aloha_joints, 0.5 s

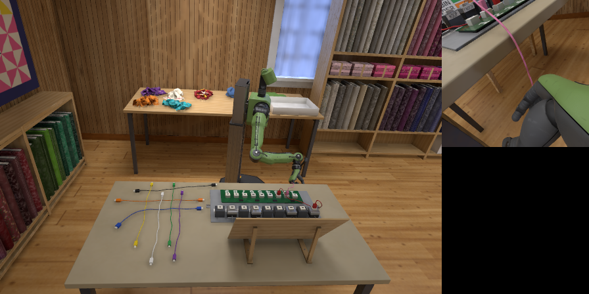R joints -3 50 104 -99 162, 420 -567 749, 60 -45 -66, -72 -66 -20, 16, tips 15 25 124, 16 68 125, 6 44 74, -10 40 66. Torso joints 554. Base. Camera 151 -2081 1801, -17 86 -47, 97 22 6
[-0.049, 0.871, 1.810, -1.729, 2.828, 0.16, 0.015, 0.025, 0.124, 0.016, 0.068, 0.125, 0.006, 0.044, 0.074, -0.010, 0.040, 0.066, 0.554, 0.000, 0.000, 0.000]

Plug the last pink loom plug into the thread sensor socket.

[-0.189, 0.819, 1.758, -1.877, 2.900, 0.16, 0.015, 0.025, 0.124, 0.015, 0.068, 0.125, 0.006, 0.044, 0.074, -0.010, 0.040, 0.066, 0.554, 0.000, 0.000, 0.000]
